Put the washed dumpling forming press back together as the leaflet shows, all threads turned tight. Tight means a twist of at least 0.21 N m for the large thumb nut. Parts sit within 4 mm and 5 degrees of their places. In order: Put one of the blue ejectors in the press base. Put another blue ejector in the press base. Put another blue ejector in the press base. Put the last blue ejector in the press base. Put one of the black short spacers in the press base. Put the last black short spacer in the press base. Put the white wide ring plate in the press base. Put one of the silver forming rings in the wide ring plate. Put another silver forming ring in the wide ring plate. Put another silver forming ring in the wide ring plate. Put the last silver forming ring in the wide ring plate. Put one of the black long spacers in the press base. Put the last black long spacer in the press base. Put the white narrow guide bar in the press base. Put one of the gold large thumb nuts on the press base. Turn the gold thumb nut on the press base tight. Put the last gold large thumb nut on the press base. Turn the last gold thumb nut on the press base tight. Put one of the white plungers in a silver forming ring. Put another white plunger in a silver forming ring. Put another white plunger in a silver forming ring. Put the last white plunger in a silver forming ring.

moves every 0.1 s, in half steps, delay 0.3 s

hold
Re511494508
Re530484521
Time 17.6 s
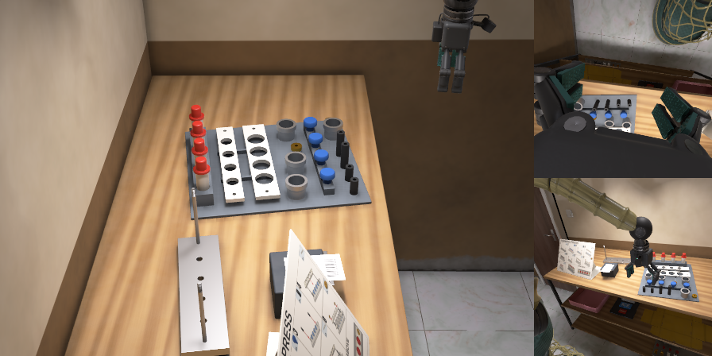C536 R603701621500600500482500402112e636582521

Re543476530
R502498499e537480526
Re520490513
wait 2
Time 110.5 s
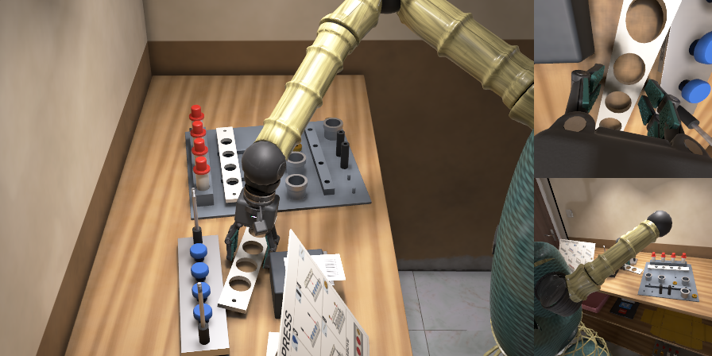C536 R490764548485599499403486521068e565650629

R500500500500500500460
R502500499500500500460
R502500499500500500490
R500500500500500500490
R500500500500500500490
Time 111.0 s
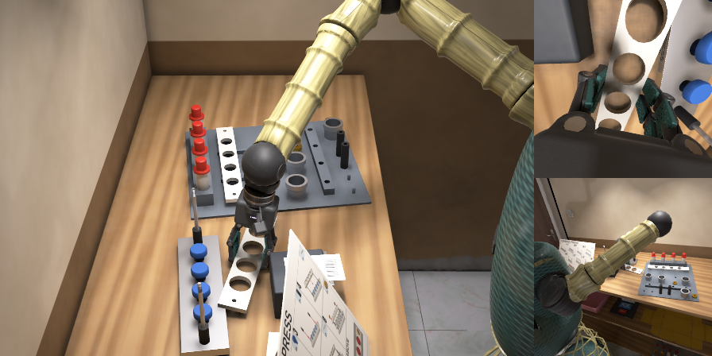C536 R490764548485599499403486521058e565650629

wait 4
R500472500
R500442497e519476508
R500416490e522464503
R500404480500498500500e521456494
R500406460502488496500e507460480
R501416439503480490500e489468463
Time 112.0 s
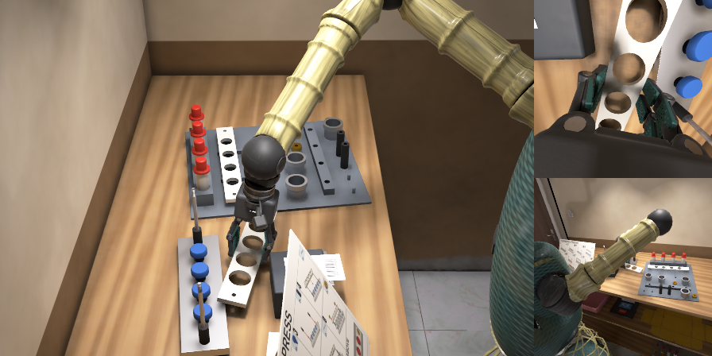C536 R490756547485599499403486521058e568645630

R501428424504478489500e475476451
R500432417503478490500e471480445
R502436413503478490500e468482441
R502438416502478489500e470484440
R500450430501482492500e476488448
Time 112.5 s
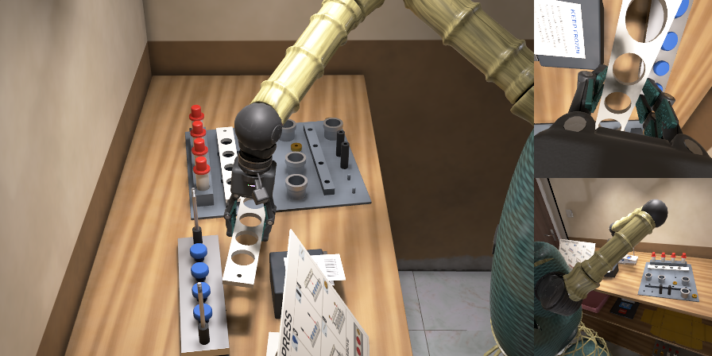C536 R490731531492600499400492505058e565636620

R501462444501486494500e481492459
R501476464500490497500
R501490482500494497500
R500500493
R500504497
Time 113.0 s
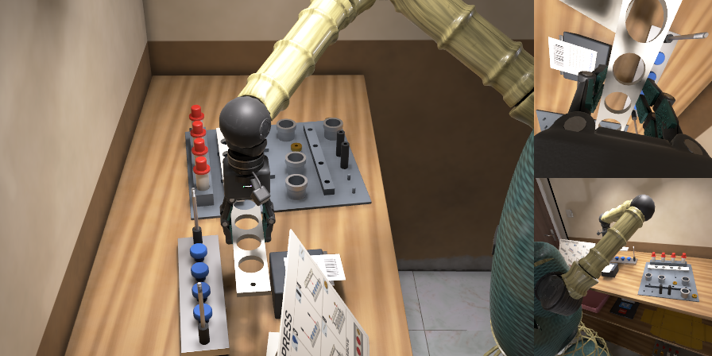C536 R490719514499600500401499489058e559633607

hold
hold
hold
R474500509
R448500521e486518498
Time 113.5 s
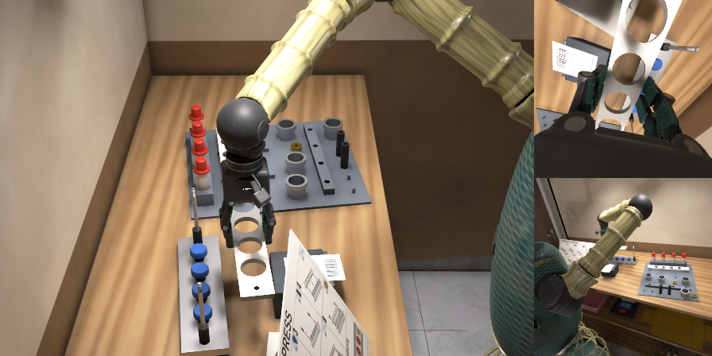C536 R490719512500600500401500488058e559633606

R425502529e479528496
R412502536e476530488
R415500534501502502500e476526485
R431502527e479522486
R456508518
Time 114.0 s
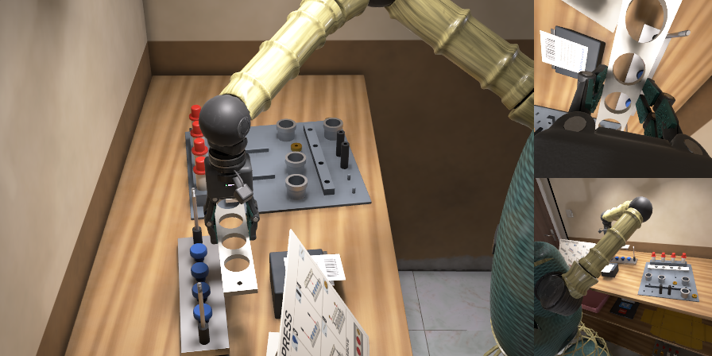C536 R478719518501600500401501488058e554639605

R478516511
R492518503
R499518498
R502518499
R502516499
